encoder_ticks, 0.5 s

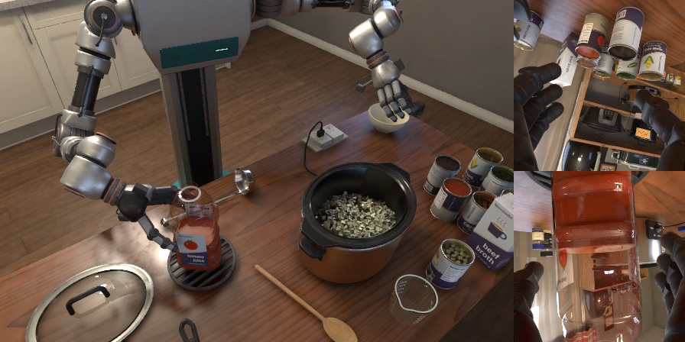R joints 24 30 -11 107 72 -73 -124, 652 -230 154, 44 73 -52, -86 51 0, 118, tips 0 -69 145, 23 67 147, 0 67 146, -23 67 146. L joints 79 79 -74 117 -132 72 168, 584 468 259, 69 27 -67, -51 84 -18, 75, tips 0 47 145, 23 -45 146, 0 -46 146, -23 -46 146. Torso joints 678. Base. Camera 1215 -285 825, -67 30 -68, 40 92 1
2324,2389,1925,3261,2868,1217,642,118,0,-69,145,23,67,147,0,67,146,-23,67,146,2949,2950,1206,3382,549,2865,3964,75,0,47,145,23,-45,146,0,-46,146,-23,-46,146,678,0,0,2048

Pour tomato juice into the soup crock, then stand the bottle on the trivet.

2278,2492,2054,3336,2995,1150,655,118,0,-68,145,23,66,147,0,67,147,-23,67,147,2950,2949,1207,3382,550,2867,3963,75,0,46,145,23,-46,146,0,-46,146,-23,-46,146,677,0,0,2048
